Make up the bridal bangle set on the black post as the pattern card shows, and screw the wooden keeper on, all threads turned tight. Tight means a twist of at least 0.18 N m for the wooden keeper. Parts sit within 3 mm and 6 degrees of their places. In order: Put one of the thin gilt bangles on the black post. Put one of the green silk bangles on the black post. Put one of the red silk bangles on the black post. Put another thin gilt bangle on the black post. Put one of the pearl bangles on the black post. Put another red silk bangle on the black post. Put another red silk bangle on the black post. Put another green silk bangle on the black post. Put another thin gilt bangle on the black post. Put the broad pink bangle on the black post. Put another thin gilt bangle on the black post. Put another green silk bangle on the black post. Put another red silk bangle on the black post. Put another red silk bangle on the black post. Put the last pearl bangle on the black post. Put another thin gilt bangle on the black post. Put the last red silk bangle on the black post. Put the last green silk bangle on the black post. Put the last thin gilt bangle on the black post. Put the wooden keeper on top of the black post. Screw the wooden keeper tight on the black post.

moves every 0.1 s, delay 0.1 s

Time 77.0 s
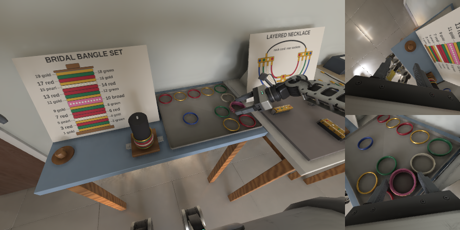C548 R575610360433570523532500595068e617550278 L397560291500600500556500583060e371520225 E489548

hold
R500498500
R499491500
R496481499
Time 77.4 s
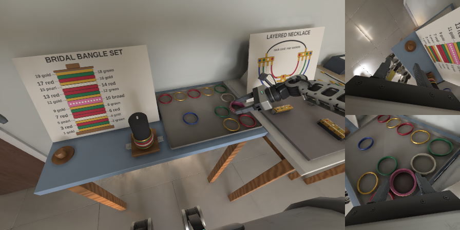C548 R575610359433571523532500595067e617550278 L397560291500600500556500583060e371520225 E489548

R488472495
R480467491500499500500
R471467487500498500500
R464470484500497500500
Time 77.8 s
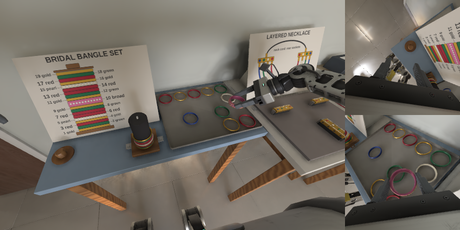C548 R569597357433571522532500595067e619545275 L397560291500600500556500583060e371520225 E489548

R459474482500496500500
R458478481500495501500
R457480481500495501500
R456482481500495500500
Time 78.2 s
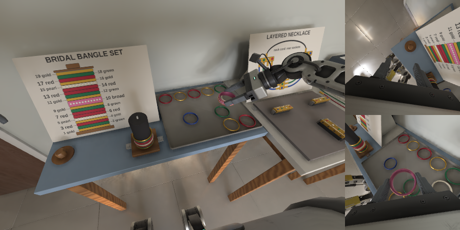C548 R551587349432571519526500597067e621542274 L397560291500600500556500583060e371520225 E489548

R455483480499495500500
R455485480499495500500
R455486480500494501500
R454487480500494501500e488503519
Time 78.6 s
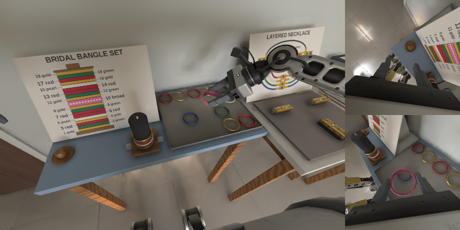C548 R531580340431571513519500598067e618543279 L397560291500600500556500583060e371520225 E489548

R454488480500494500500e485504522
R454489479500495500500
R454491479500495500500
R454491480500495500500
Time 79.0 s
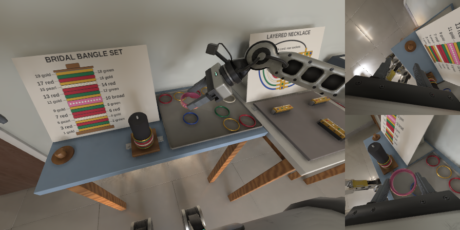C548 R511575332430571507511500599067e612546288 L397560291500600500556500583060e371519225 E489548

R454492480500495500500
R454494479500496500500
R454495479500496501500
R454495480500496501500
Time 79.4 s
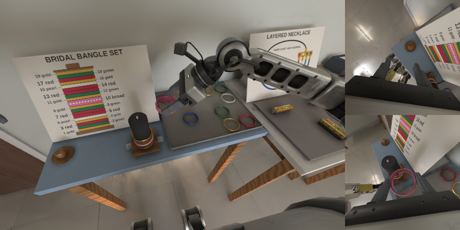C548 R491572323430571502504500600067e599549300 L397560291500600500556500583060e371519225 E489548

R459497482
R466499485500499500500
R476500489
R484500492
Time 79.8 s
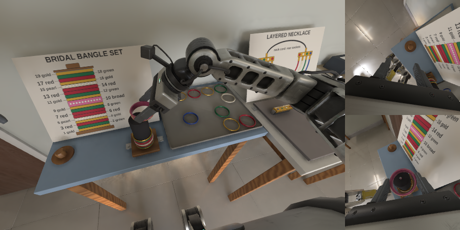C548 R475571316429571500500500600067e584551308 L397560291500600500556500583060e371519225 E489548

R492500496
hold
hold
R500506500
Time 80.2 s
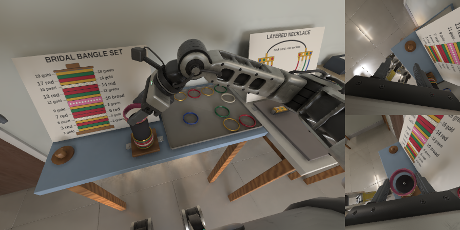C548 R472571314429571500500500600067e580551310 L397560291500600500556500583060e371519225 E489548

R500511500
R501514500
R501515500
R500520500
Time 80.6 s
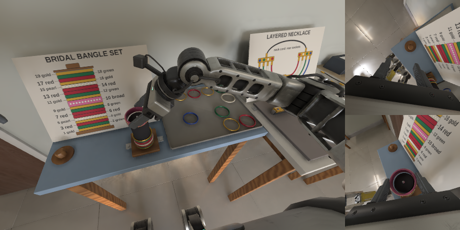C548 R472575314429571500500500600067e580553309 L397560291500600500556500583060e371519225 E489548

R500526501
R500530501
R500530500e503510494
R500524500
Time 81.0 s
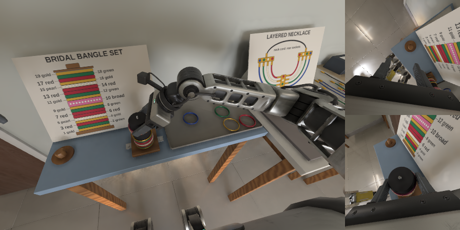C548 R472587314429571500500500600067e581558307 L397560291500600500556500583060e371520225 E489548

R500517500
R500510500
R500504500500500500512
hold
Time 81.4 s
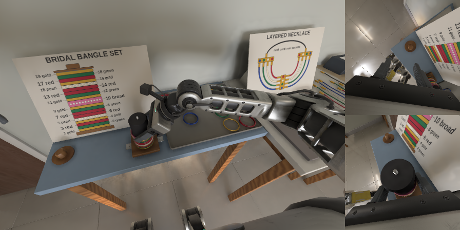C548 R472594314429571500500500600069e582561305 L397560291500600500556500583060e371520225 E489548

hold
hold
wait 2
R510499499
R521498500
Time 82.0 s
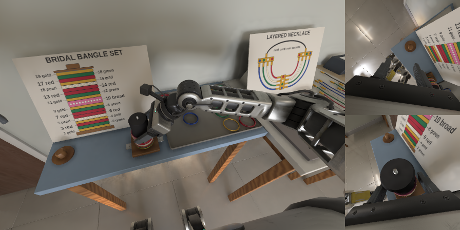C548 R472594314429571500500500600079e582561305 L397561291500600500556500583060e371520225 E489548

R530499510500502500500
R534499522500506500500
R533500535500510500500 L500500500
R530501544500514500500
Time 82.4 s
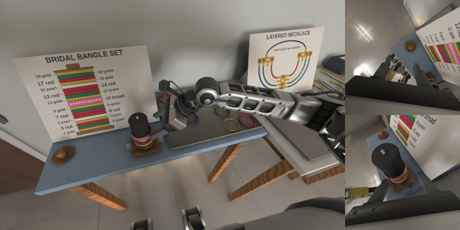C548 R485593320429571504506500600079e592559300 L397560291500600500556500583060e371520225 E489548

R526503547500517500500
R522503547500518500500
R520504546500519500500
R518505546500519500500
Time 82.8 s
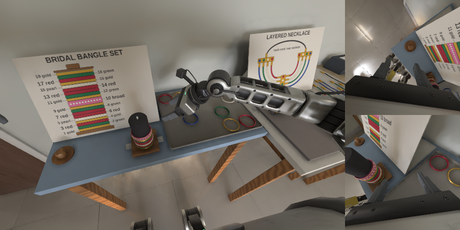C548 R496594341433571522531500595079e598557297 L397560291500600500556500583060e371520225 E489548

R516507547500519500500
R515508549501518500500e491500507
R515510551501517499500
R515513551500515499500
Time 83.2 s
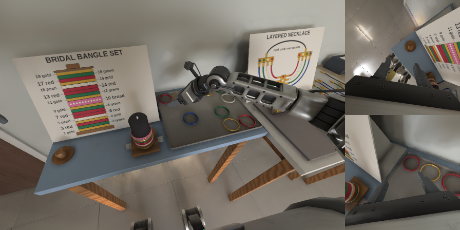C548 R503597361441571539556500583079e596557299 L397560291500600500556500583060e371520225 E489548

R512517545500510500500
R509520538501505500500
R505521527501502500500
R502520516
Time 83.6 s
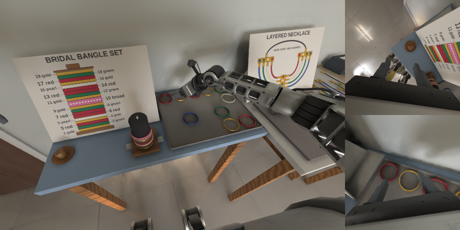C548 R508605380447571546566500575079e589559302 L397560291500600500556500583060e371520225 E489548

R501516507
R500511502
R500506500
hold
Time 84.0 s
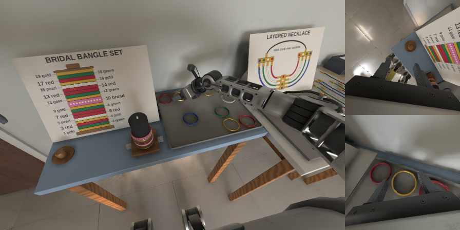C548 R509611383447571547566500575079e585562303 L397560291500600500556500583060e371520225 E489548

hold
hold
R500500500500500500483
hold
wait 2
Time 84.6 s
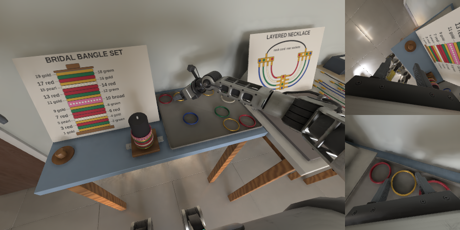C548 R509611383447571547566500575067e585562303 L397560291500600500556500583060e371520225 E489548

R500495500
R499486499
R497475495500499500500
R494468488500497500500
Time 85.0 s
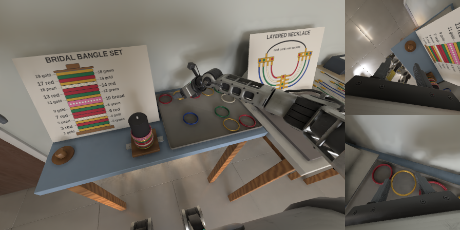C548 R508607382447571547566500575067e585561303 L397560291500600500556500583060e371520225 E489548

R489464480500494500500
R484464472500491500500
R481466466500488500500
R480471462499486500500
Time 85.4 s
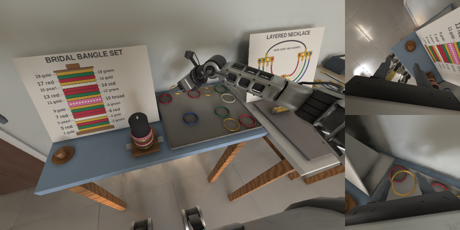C548 R503592372442570541558500582067e589556303 L397560291500600500556500583060e371520225 E489548

R478475460499485500500
R477478458500484500500
R476479457500483500500
R476481456499483500500
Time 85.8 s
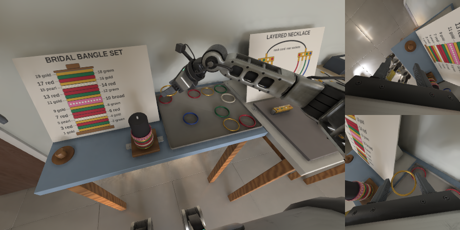C548 R493581355435571527538499592067e591553304 L397560291500600500556500583060e371520225 E489548

R476483456499483500500e494493506
R476486455500484500500
R476489455500486500500
R475491455500487500500
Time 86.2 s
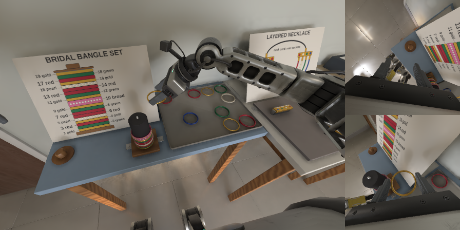C548 R483574335430571511515499599067e589550306 L397560291500600500556500583060e371520225 E489548

R477493457499489500500
R480496463499493500500
R485498472500496501500
R489499480
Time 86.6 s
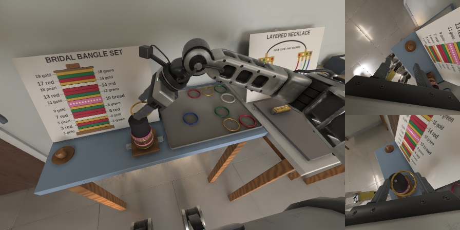C548 R474572318429571501501500600067e582551309 L397560291500600500556500583060e371520225 E489548

R494500488
hold
hold
R500500500
hold
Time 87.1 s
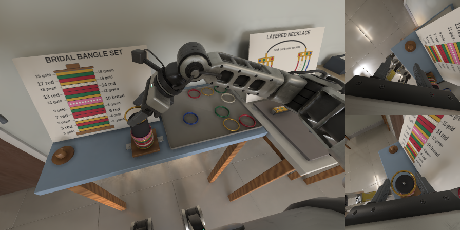C548 R471572314429570500500500600067e580551310 L397560291500600500556500583060e371520225 E489548

R500503500
R500509500
R500513501
R500514500
R500519500
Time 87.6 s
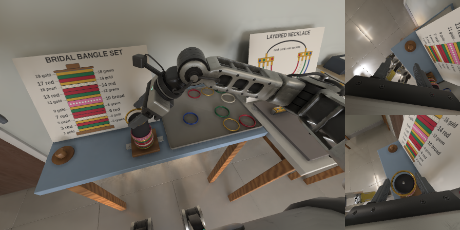C548 R471575314429570500500500600067e580553309 L397560291500600500556500583060e371520225 E489548

R500527500
R500530500
R500525500
R500516500
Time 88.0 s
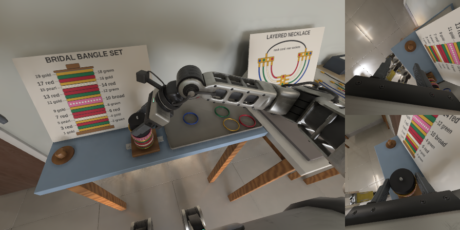C548 R471585314429570500500500600067e581558307 L397560291500600500556500583060e371520225 E489548

R500508500
R501504500500500499512
hold
hold
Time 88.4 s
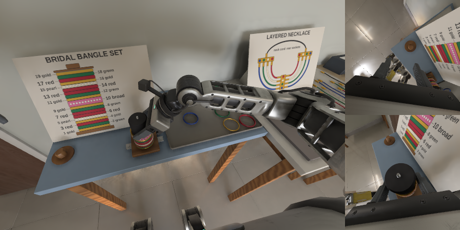C548 R471590314429571500500500600074e581560306 L397560291500600500556500583060e371520225 E489548

hold
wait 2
R509499502
R521499504
R532500508
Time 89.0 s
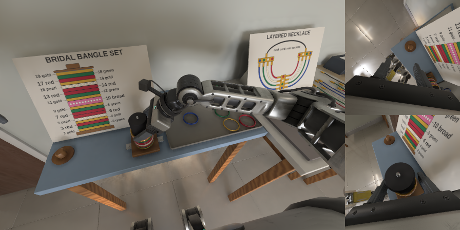C548 R473590314430571500500500600079e583560305 L397560291500600500556500583060e371520225 E489548

R539500513500501501500e536488484
R545501518500504500500
R548502520500505500500
R548503522500506500500
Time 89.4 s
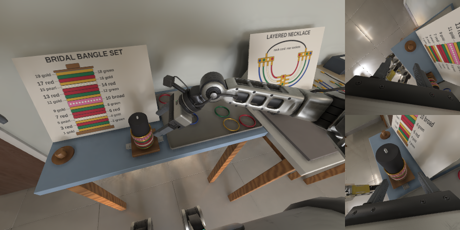C548 R489590320429571502503500600079e597555299 L397560291500600500556500583060e371520225 E489548

R548504524500507500500
R547504525500508500500
R547505525500508500500
R547506525500508500500
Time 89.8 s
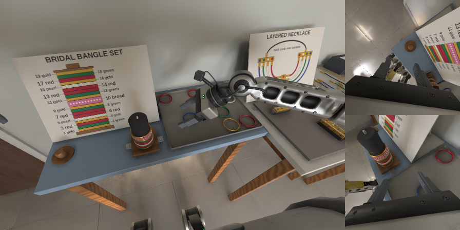C548 R510591330430570510513500599079e611550287 L397560291500600500556500583060e371520225 E489548

R547508525499508500500
R547509526500508500500
R546510526500507499500
R545513525500506499500
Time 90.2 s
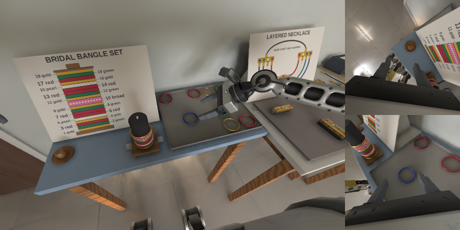C548 R531594341431570518525500597079e617546279 L397560291500600500556500583060e371520225 E489548

R544515525500505500500
R539519522500503500500
R532522518
R521523511
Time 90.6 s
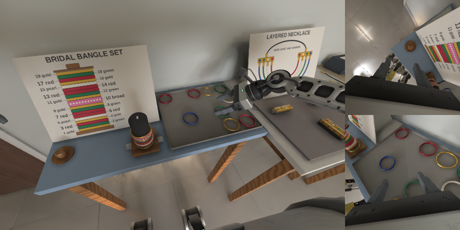C548 R549601351433571523532500595079e619546276 L397560291500600500556500583060e371520225 E489548

R513521506
R506516503
R502511502e498501503
hold
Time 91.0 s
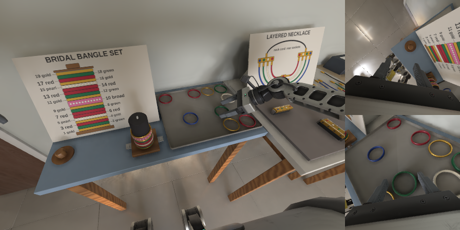C548 R556610354433571522532500595079e617550277 L397560291500600500556500583060e371520225 E489548

R500501500
hold
hold
R500500500500501500483
hold
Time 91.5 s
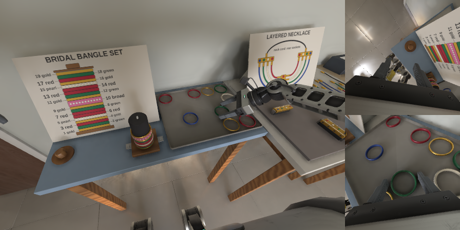C548 R556611354433571523532500595079e617549278 L397560291500600500556500583060e371520225 E489548

hold
hold
R500499500
R499490499
R496479499
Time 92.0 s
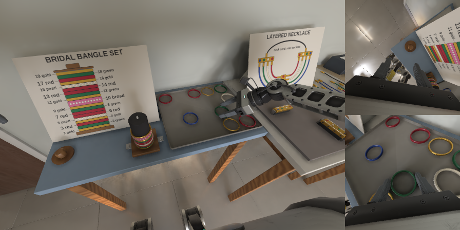C548 R556611354433571523533500594067e617549278 L397560291500600500556500583060e371520225 E489548

R489470495500499500500
R480465491500498500500
R472465486500497500500
R464468483500495500500
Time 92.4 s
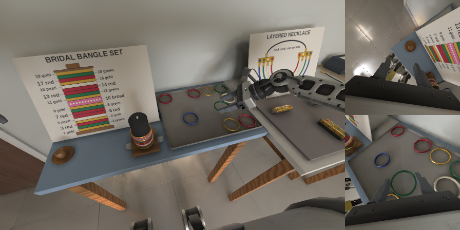C548 R551599352433571523532500595067e619545276 L397560291500600500556500583060e371520225 E489548

R459472481500495500500
R457475479500494501500
R456477478500494501500
R455479479500494500500
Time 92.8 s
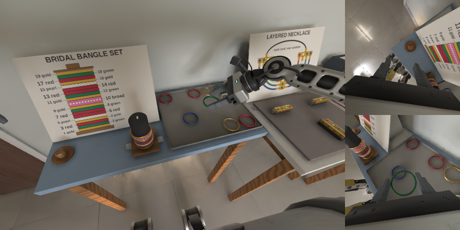C548 R534587344432571518525500597067e618543279 L397560291500600500556500583060e371520225 E489548

R454482478500493500500
R453484478500493500500
R453485477499493500500e480503525
R453486477499493501500
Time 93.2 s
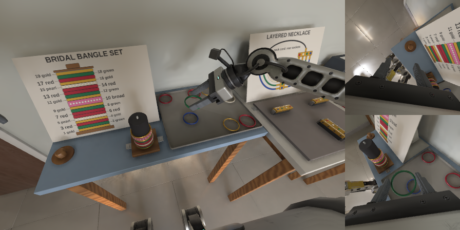C548 R515578335430571511515500599067e612546288 L398560291500600500556500583060e371520225 E489548

R453488477500494501500
R453491477500495500500
R452492477500495500500
R453494477500495500500
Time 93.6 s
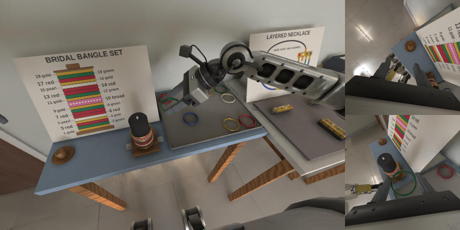C548 R494573325429571504506500600067e600548299 L397560291500600500556500583060e371520225 E489548

R459496480
R465497484500498501500
R475499488
R483500492
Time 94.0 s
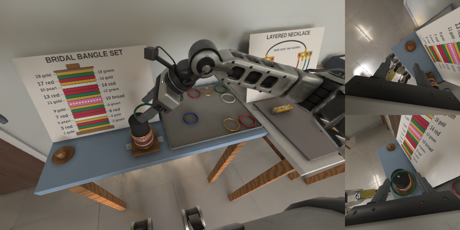C548 R476572316429571500501500600067e585549308 L398560291500600500556500583060e371520225 E489548

R492500496
hold
R500500500
hold
R500501500
R500506500
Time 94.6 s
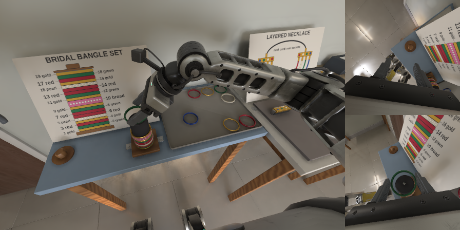C548 R471571314429570500500500600067e580550310 L397560291500600500556500583060e371520225 E489548

R501512500
R501514500e502503498
R500515500
R500521500
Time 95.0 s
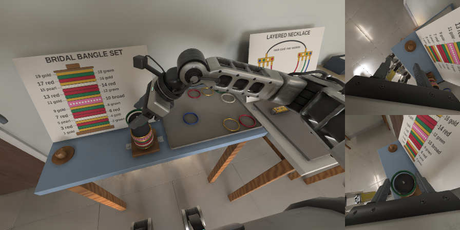C548 R471576314429570500500500600067e581551309 L398560291500600500556500583060e371520225 E489548

R500527500
R500525500
R500519500
R500511500
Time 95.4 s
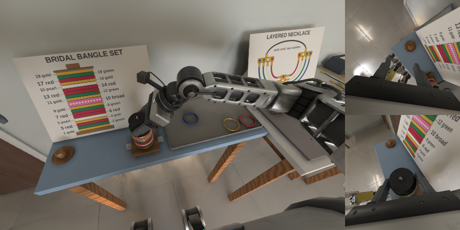C548 R471586314429570500500500600067e582556308 L397560291500600500556500583060e371520225 E489548

R500505500500500499512
hold
hold
hold
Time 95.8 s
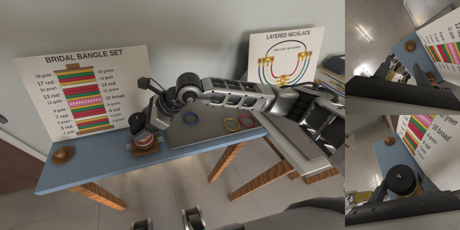C548 R471589314429571500500500600079e581557307 L397560291500600500556500583060e371520225 E489548

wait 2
R510500499
R521499500
R531500508500501500500
R536501518500503500500
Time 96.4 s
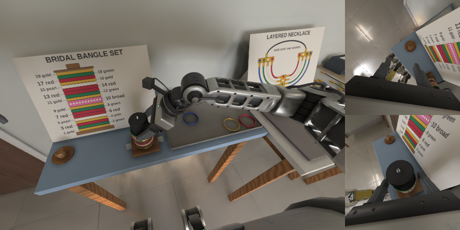C548 R476588314429571500501500600079e586556305 L398560291500600500556500583060e371520225 E489548

R538502528500507500500
R538504536500511500500
R536505542500514500500
R534505544500516500500e516492489
